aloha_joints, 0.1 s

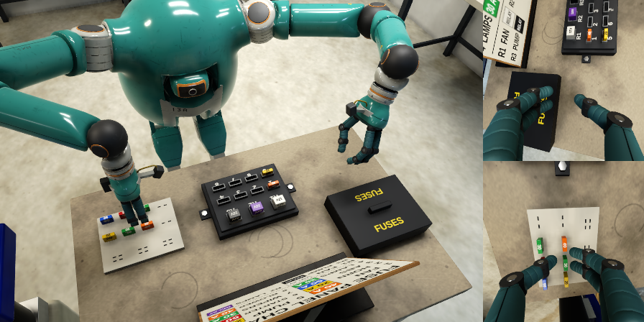R joints 127 79 -99 114 -78 74 -121, 482 -229 86, 10 0 -99, 99 0 10, 18, tips 0 -18 145, 12 17 147, -12 17 147. L joints 83 87 -41 98 -71 81 -146, 536 292 149, 21 -39 -90, -98 -5 -21, 32, tips 0 25 146, 12 -24 147, -12 -24 147. Torso joints 414. Base. Camera 948 -156 814, -57 23 -79, 35 94 1
[1.441, 1.514, -0.719, 1.711, -1.237, 1.408, -2.540, 0.25, 0.000, 0.025, 0.146, 0.012, -0.024, 0.147, -0.012, -0.024, 0.147, 2.215, 1.382, -1.728, 1.998, -1.367, 1.296, -2.110, 0.15, 0.000, -0.018, 0.145, 0.012, 0.017, 0.147, -0.012, 0.017, 0.147, 0.414, 0.000, 0.000, 0.000]

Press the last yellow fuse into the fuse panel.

[1.442, 1.514, -0.719, 1.711, -1.238, 1.409, -2.539, 0.25, 0.000, 0.025, 0.146, 0.012, -0.024, 0.147, -0.012, -0.024, 0.147, 2.189, 1.494, -1.737, 1.971, -1.371, 1.308, -2.250, 0.15, 0.000, -0.018, 0.145, 0.012, 0.017, 0.147, -0.012, 0.017, 0.147, 0.414, 0.000, 0.000, 0.000]
